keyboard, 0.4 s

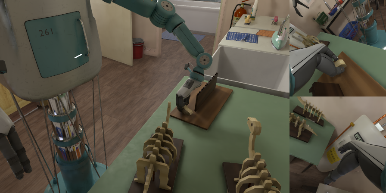R -279 348 326, 0 100 0, 76 0 -65, 96, tips 15 -12 123, 21 106 124, 4 106 125. L 168 577 818, 0 100 0, 70 0 71, 7, tips 15 -31 124, 15 -61 125, 7 -44 71. Base. Camera 1446, 0 53 85, 100 0 0

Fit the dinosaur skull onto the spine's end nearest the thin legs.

L> a3 r38 s6 k1 q7 x7 middle 0 0 -3
